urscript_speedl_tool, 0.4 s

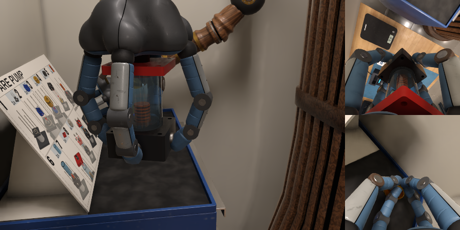R -342 322 1069, -88 39 -28, -30 0 95, 10, tips 0 -15 179, 7 0 177, 1 15 178, -14 0 179. L -40 155 392, 0 100 0, 19 0 98, 65, tips 0 41 179, 42 1 178, 0 -43 178, -43 1 178. Base. Camera 382, -1 31 95, 100 2 0

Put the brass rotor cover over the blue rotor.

speedl(in_tool([-0.011, 0.000, -0.001, 0.00, 0.00, 0.00]), a=5) # right
rq_move(255) # right
set_thumb([0.000, 0.000, 0.000]) # right
set_index([0.000, 0.000, 0.000]) # right
set_middle([0.000, 0.000, 0.000]) # right
set_ring([0.000, 0.000, 0.000]) # right
speedl(in_tool([0.000, 0.000, 0.000, 0.00, 0.00, 0.00]), a=5) # left
rq_move(189) # left
set_thumb([0.000, 0.000, 0.000]) # left
set_index([0.000, 0.000, 0.000]) # left
set_middle([0.000, 0.000, 0.000]) # left
set_ring([0.000, 0.000, 0.000]) # left
set_base([0.000, 0.000, 0.000])
